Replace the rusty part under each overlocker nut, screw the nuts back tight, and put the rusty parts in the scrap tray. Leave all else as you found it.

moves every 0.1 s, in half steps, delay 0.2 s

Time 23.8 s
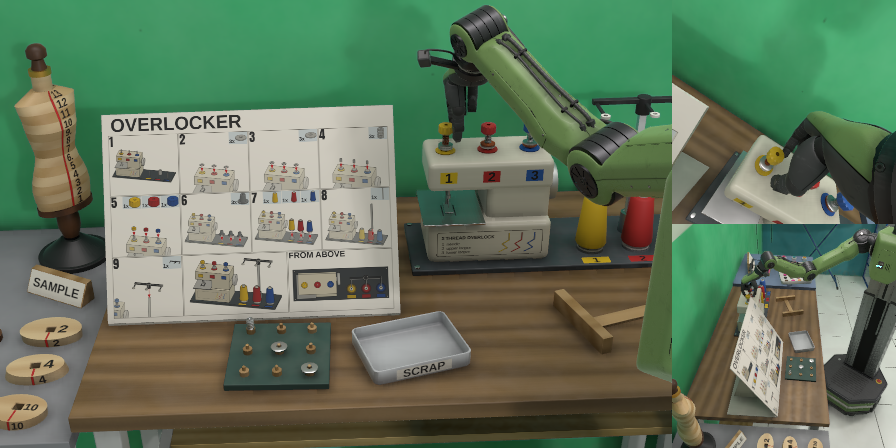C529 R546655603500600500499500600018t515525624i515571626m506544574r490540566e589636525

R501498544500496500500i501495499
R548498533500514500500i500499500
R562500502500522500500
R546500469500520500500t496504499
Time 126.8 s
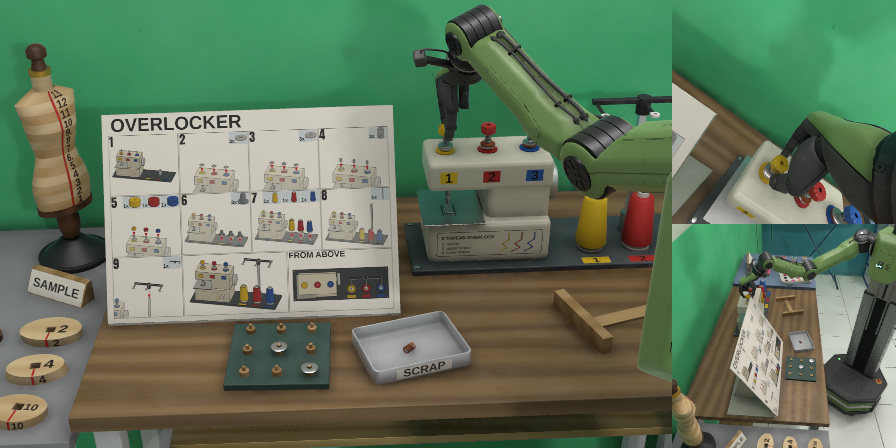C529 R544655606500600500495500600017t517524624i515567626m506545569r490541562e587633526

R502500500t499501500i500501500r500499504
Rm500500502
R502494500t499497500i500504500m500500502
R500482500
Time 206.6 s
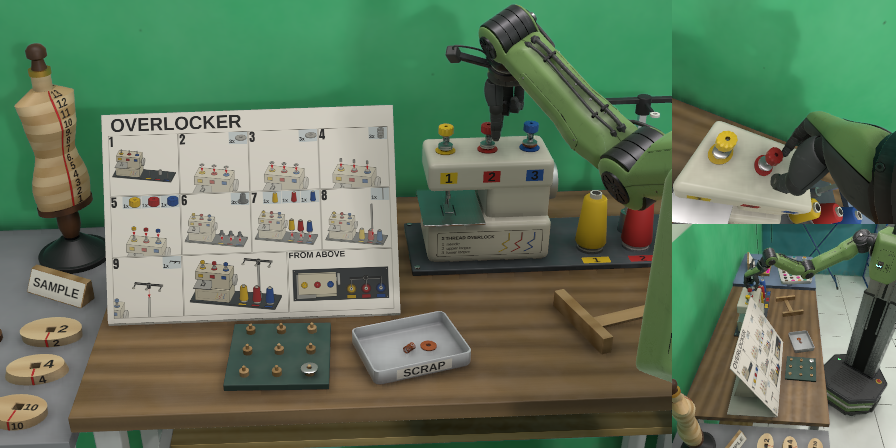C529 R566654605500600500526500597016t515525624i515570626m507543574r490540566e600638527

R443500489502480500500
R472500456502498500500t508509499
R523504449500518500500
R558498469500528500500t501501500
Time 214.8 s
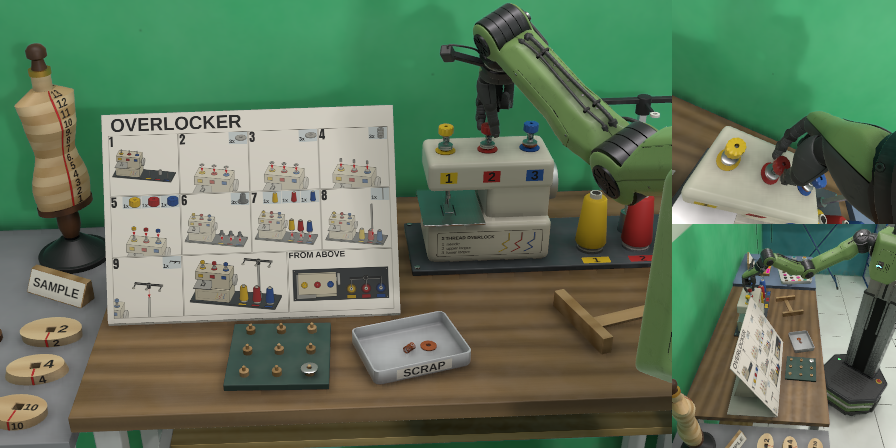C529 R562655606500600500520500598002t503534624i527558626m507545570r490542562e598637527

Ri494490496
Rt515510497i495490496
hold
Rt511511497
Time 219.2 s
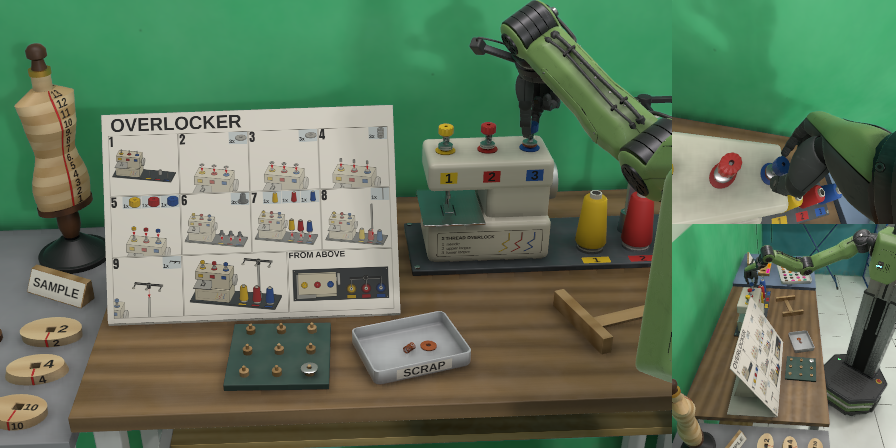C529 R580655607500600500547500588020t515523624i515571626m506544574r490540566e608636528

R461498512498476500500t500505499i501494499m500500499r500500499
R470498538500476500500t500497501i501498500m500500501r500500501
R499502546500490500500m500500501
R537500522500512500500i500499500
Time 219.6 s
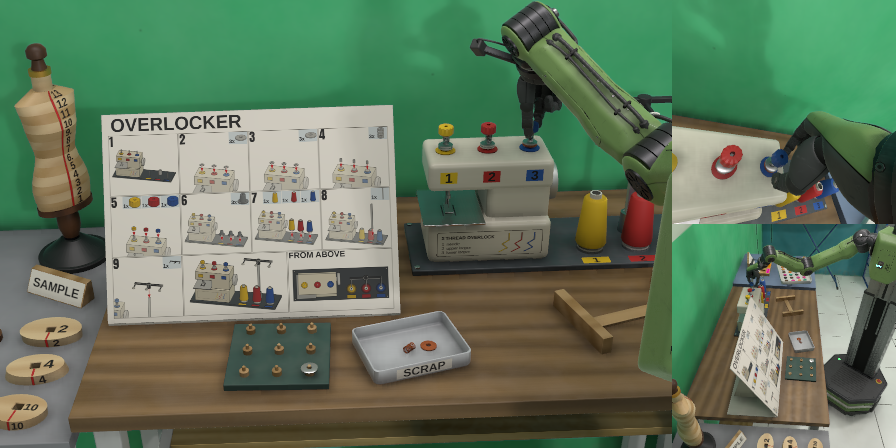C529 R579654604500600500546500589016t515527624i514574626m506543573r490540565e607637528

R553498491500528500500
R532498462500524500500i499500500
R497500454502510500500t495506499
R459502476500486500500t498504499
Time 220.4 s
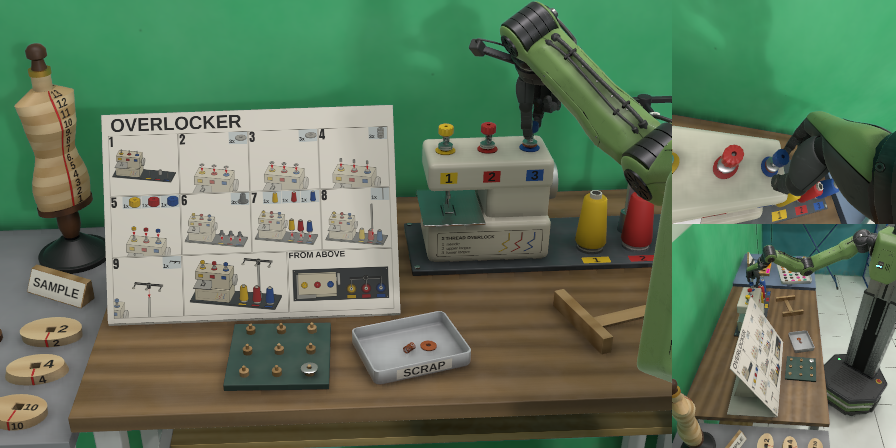C529 R578654604500600500546500589019t514525624i514575626m506543574r490540566e607637528

R553498491500528500500i500499500
R530500462500524500500t497504499
R495500454t495508499
R459502476500486500500
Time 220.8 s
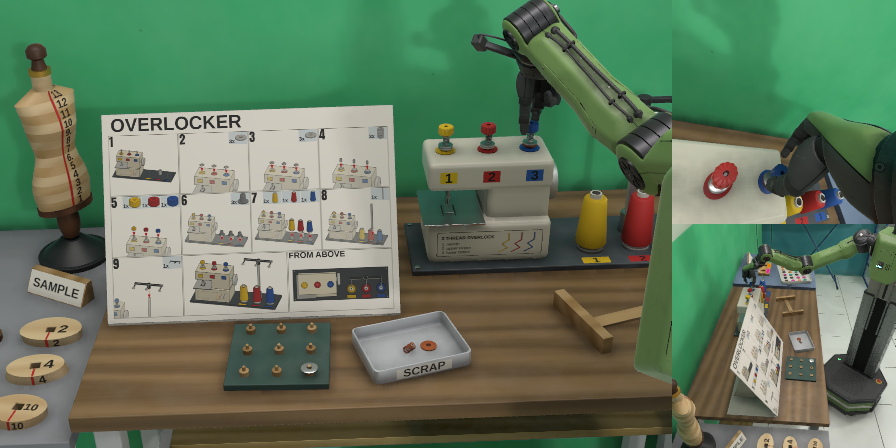C529 R582654609500600500549500587023t519518625i515569625m506543574r490540566e608635529

R448500507500472500500t500501500
R470498536500476500500t501499500
R505502546i502493499
R541500524500512500500
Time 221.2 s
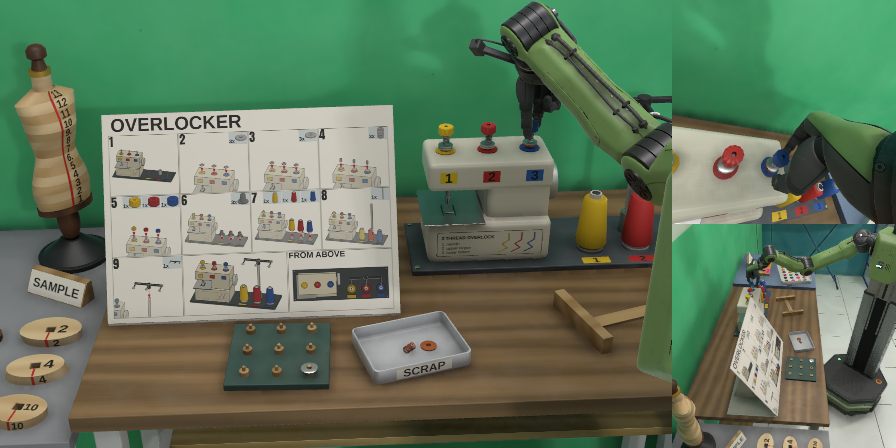C529 R578654604500600500545500589019t514526624i514575626m506543574r490540566e607637528

R553498491500528500500i500499500
R530498462500524500500
R495500454t496508499
R459502476500488500500
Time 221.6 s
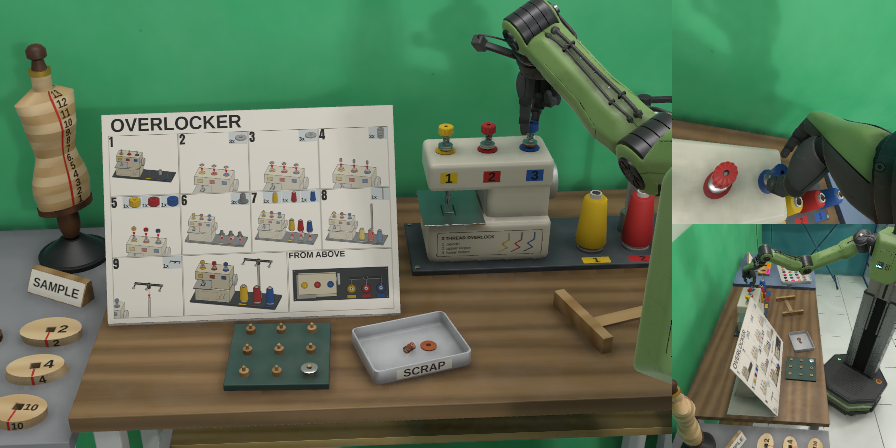C529 R582654608500600500549500587023t518518625i516569625m506543574r490540566e608635529

R447500509500472500500t500501500
R470498538500476500500
R504502544i501493499
R539500522500512500500
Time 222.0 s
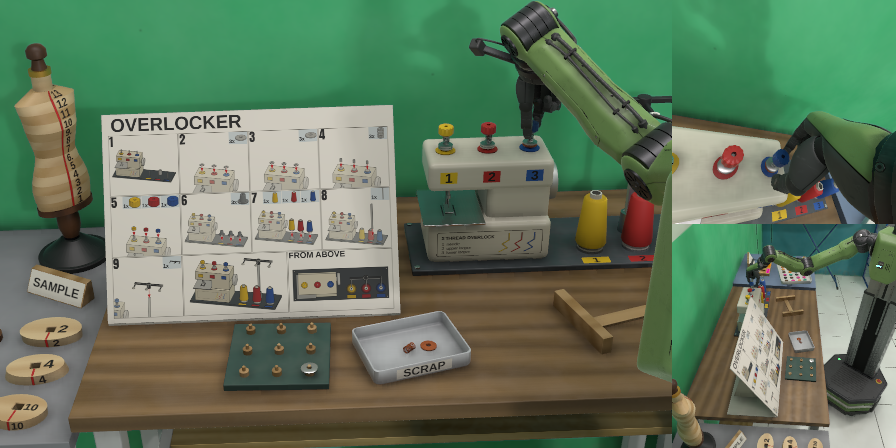C529 R578654604500600500546500589019t515525624i514575626m506543574r490540566e607637528

R553498491502528500500i500499500
R530498462502524500500
R495500454500510500500t496507499
R461502476498486500500
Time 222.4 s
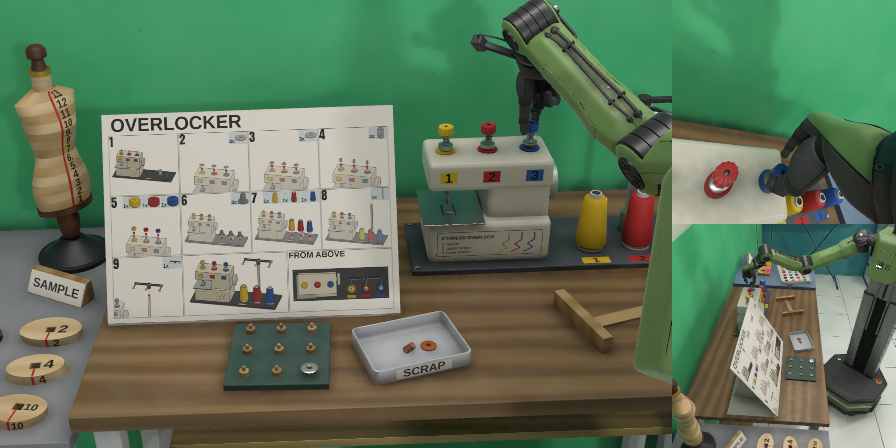C529 R582654608500600500549500587022t518519625i515569626m506543574r490540566e608635529

R447500509500472500500t500501500
R470498538500476500500
R503502546500490500500i501493499
R541500524500512500500
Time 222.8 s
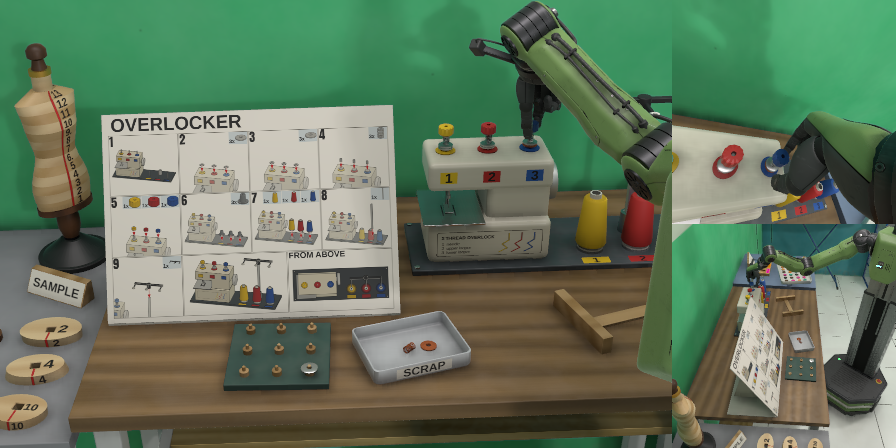C529 R578654604500600500545500589019t515525624i514575626m506543574r490540566e607637528

R553498491500528500500i500500499
R530498462500524500500t497503499
R495500454t495507499i500501500
R461502476500488500500t498504499
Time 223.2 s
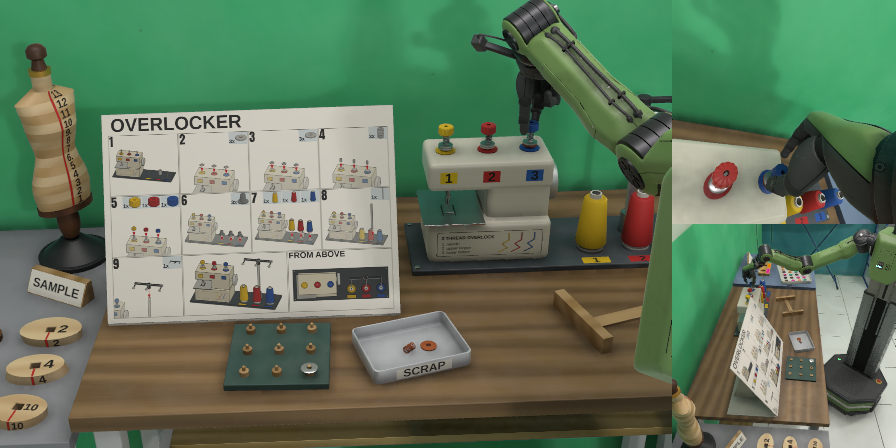C529 R582654609500600500549500587023t519518625i515568625m506543574r490540566e608635529

R448500507500472500500t500501500
R470498536500476500500i500498500
R503502546i501493499
R541500524500512500500
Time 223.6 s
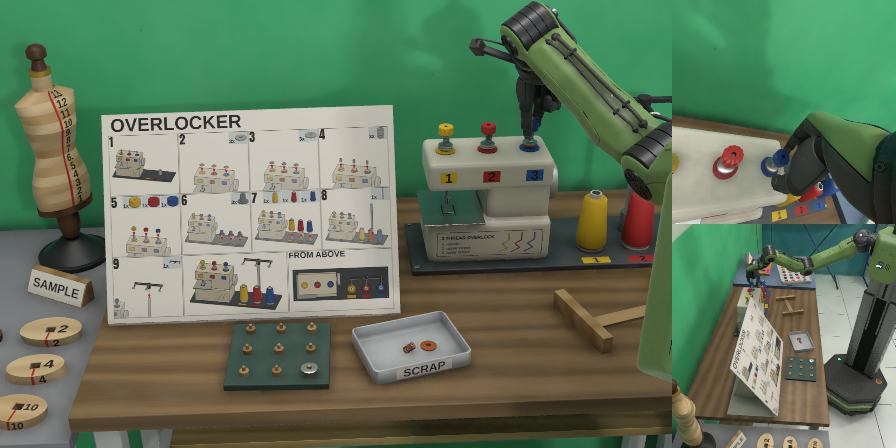C529 R578654604500600500546500589019t514525624i514575626m506543574r490540566e607637528

R554498495500528500500i500499500
R543498484502524500500
Rt496508499
Rt498508499
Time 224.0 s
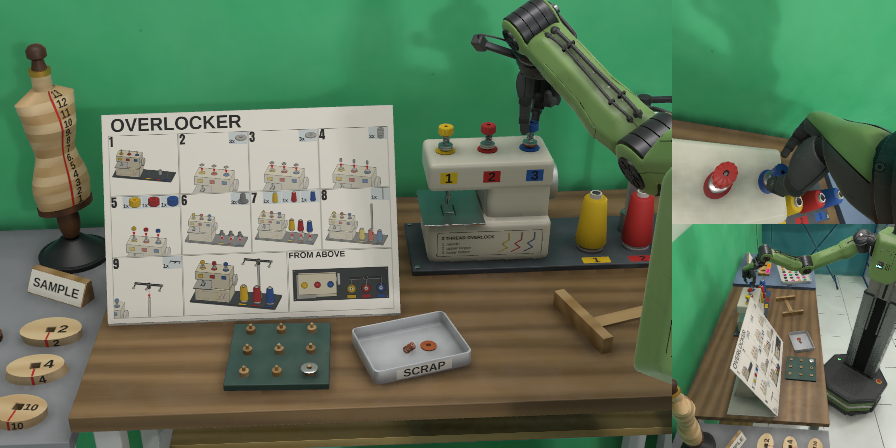C529 R582654609500600499549501587023t518518625i515569625m506543574r490540566e608634529

R500502502t499507499
Rt501507499
Rt502506499
Rt503506499
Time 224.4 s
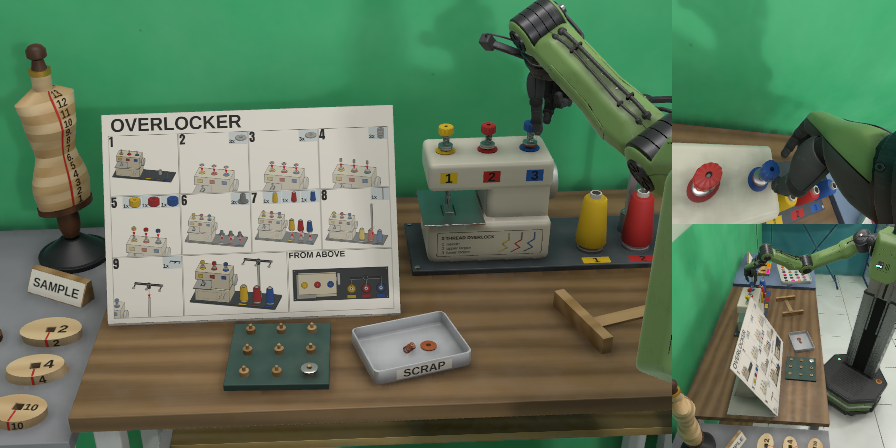C529 R585654608500600500553500585019t512523625i515570626m506543574r490540566e610635529

Rt503505499
Rt504504499
hold
Rt505503499
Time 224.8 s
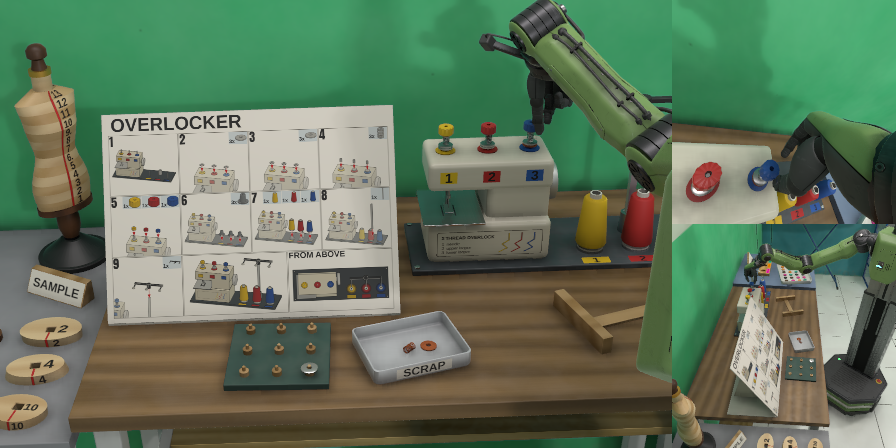C529 R585654608500600500553500585016t512525624i515570626m506543574r490540566e610635529

R494500492
R482500469t505503500
R464500464500494500500t505502500
R447500487498478500500t503500501
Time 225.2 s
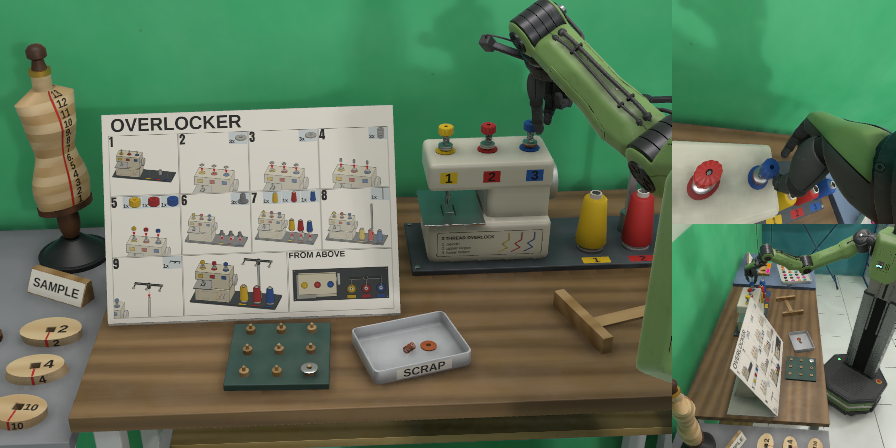C529 R585654607500600500553500585014t514527623i515570626m506543574r490540566e610635529

R455498519498472500500t499497501
R481500545500480500500t497497501i501494499
R520500539500500500500t497497500i501493499
R549498511500520500500i500498500
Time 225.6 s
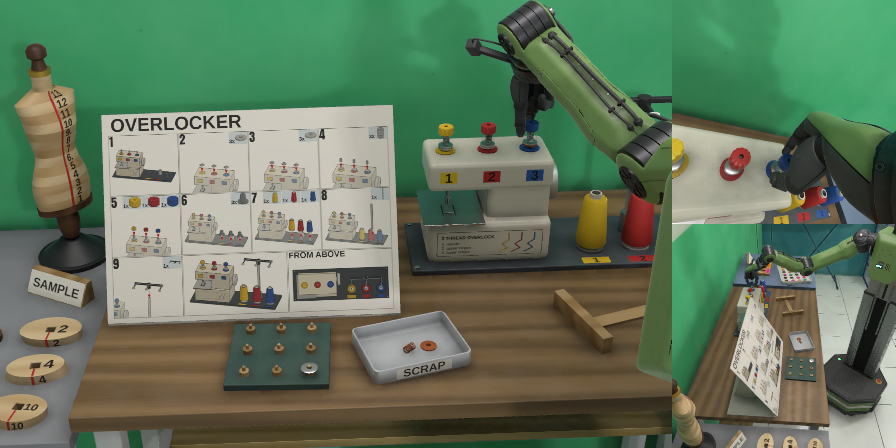C529 R577654606500600500541500591016t517527624i515572626m506543574r490540566e607637528

R545498479502528500500
R517500455500520500500t496505499i500501500
R480500461500500500500t497507499
R451502487500478500500t499503500
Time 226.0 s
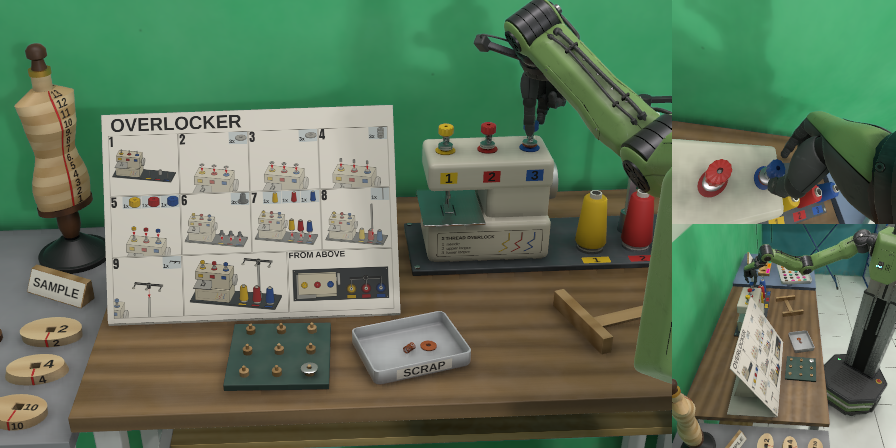C529 R583654607500600500552500585020t516521625i515569626m506543574r490540566e609635529

R455500521500472500500t500501500
R482500543500482500500t501499500i501494499
R520500539500500500500i500494499
R549500511500520500500i500498500
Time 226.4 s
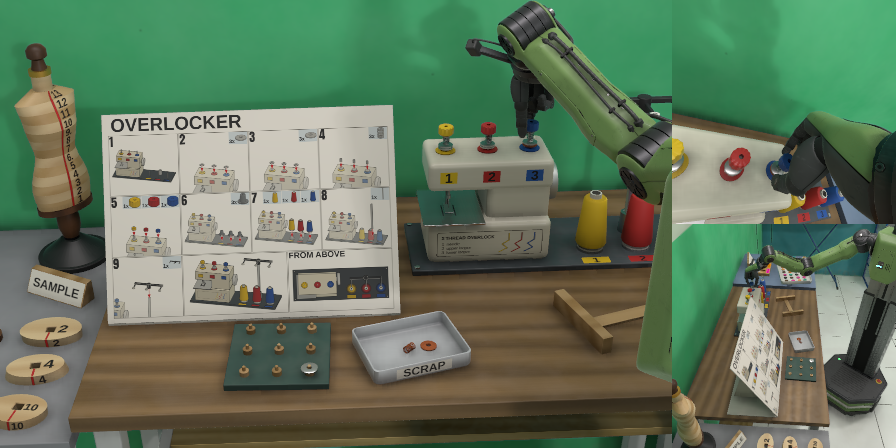C529 R577654606500600500542500591017t514525624i515572626m506543574r490540566e607637528

R545498479500528500500
R517500455500520500500t496505499
R480500461500500500500t497507499
R451502489500478500500t499502500
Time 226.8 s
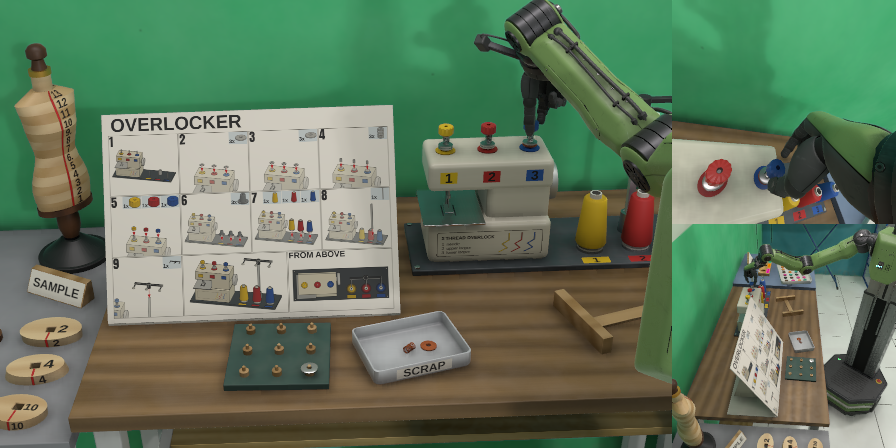C529 R583654607500600500552500585020t516521624i515569625m506543574r490540566e609635529

R455500521500472500500
R482500543500480500500
R520500539500500500500i500494499
R549498511500520500500i500499500
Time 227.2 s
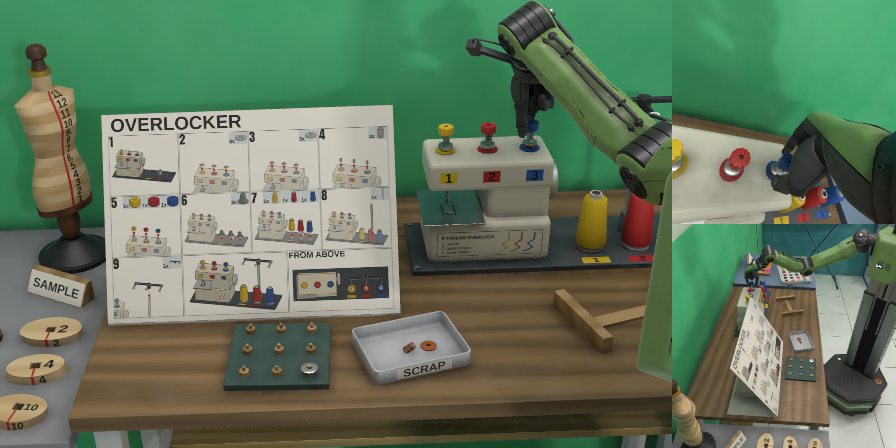C529 R577654606500600500542500591017t515525624i515571626m506543574r490540566e607637528

R545498479500528500500
R517500455500520500500
R480502461500500500500t498507499
R451502487500478500500t500502500
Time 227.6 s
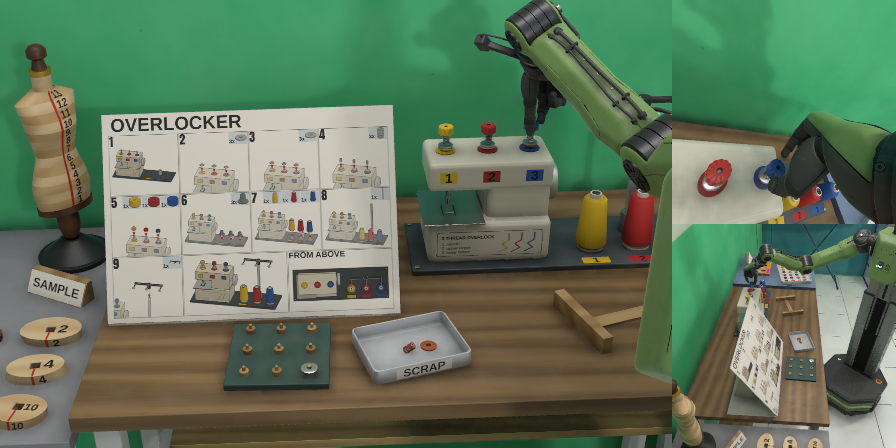C529 R583654607500600500552500585020t516522625i515569626m506543574r490540566e608635529

R455500521500472500500
R481500545500480500500
R520500539500500500500i500494499
R549498511500520500500i500498500
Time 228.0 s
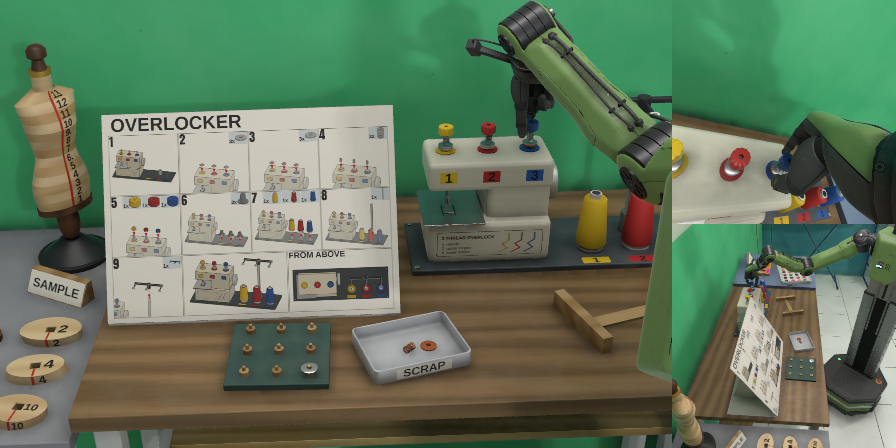C529 R577654606500600500542500591017t515525624i515571626m506543574r490540566e607637528

R547498479500528500500
R517500455500520500500t496505499i500501500
R480502461500500500500t497507499
R451502487500478500500t499502500
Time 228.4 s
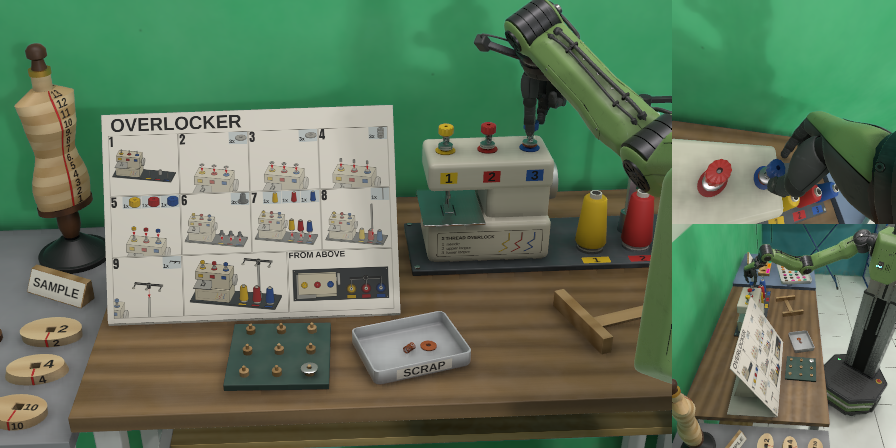C529 R583654607500600500552500585020t516521625i515569626m506543574r490540566e609635529

R455500521500472500500
R482500543500482500500t500499500i501494499
R520500539500500500500i501493499
R549498511500520500500i500498500
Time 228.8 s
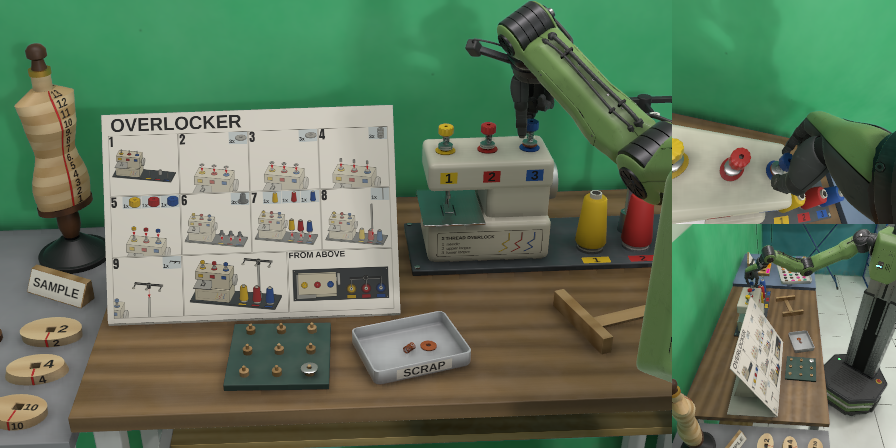C529 R577654606500600500542500591018t515525625i515572626m506543574r490540566e607637528

R545498479500528500500
R517500455500520500500t497506499
R480500461500500500500t498507499
R451500489500478500500t500502500
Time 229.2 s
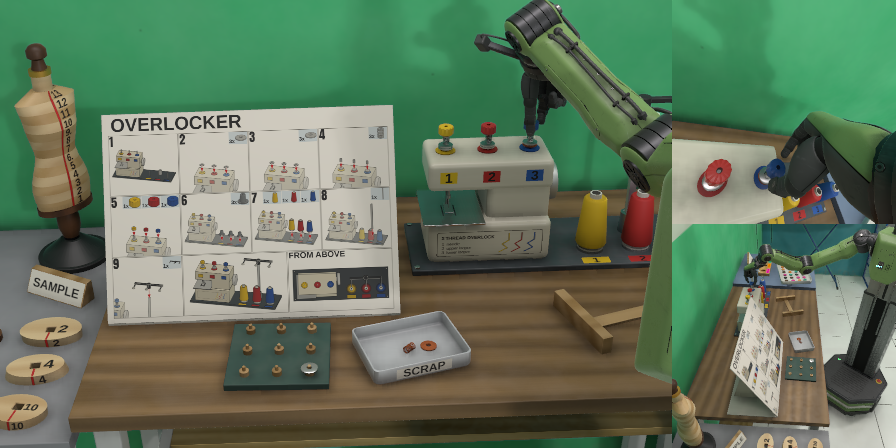C529 R583654607500600500552500585020t515521625i515569625m506543574r490540566e609635529

R455500521500472500500
R482500543500480500500
R520500539500500500500i501494499
R549498511500520500500i500498500
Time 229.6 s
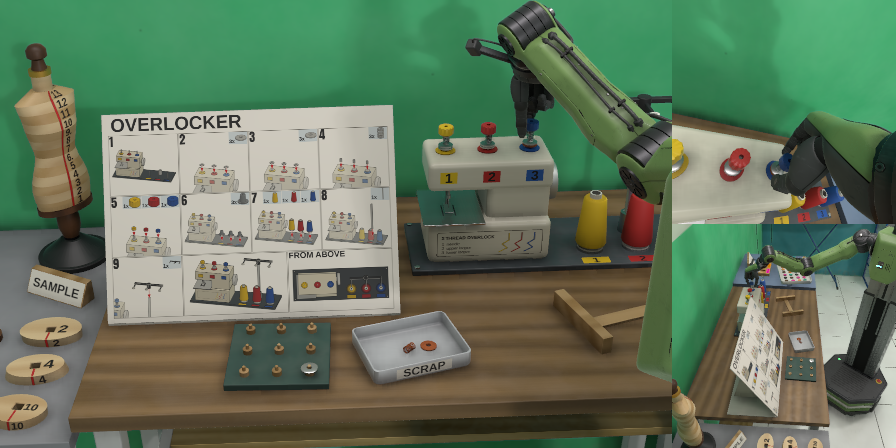C529 R577654606500600500542500591017t515525624i515571626m506543574r490540566e607637528

R553498489500528500500i500499500
R535500488t496505499i500501500
Rt498508499
Rt500506499
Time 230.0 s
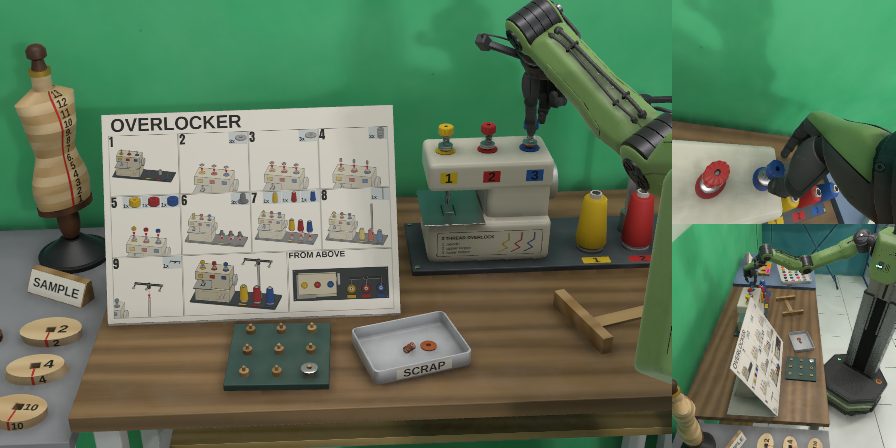C529 R584654608500600500552500585021t515520625i515569626m506543574r490540566e608635529

Rt501505499
Rt503504499
R495500490t504504499
R484500469500502500500
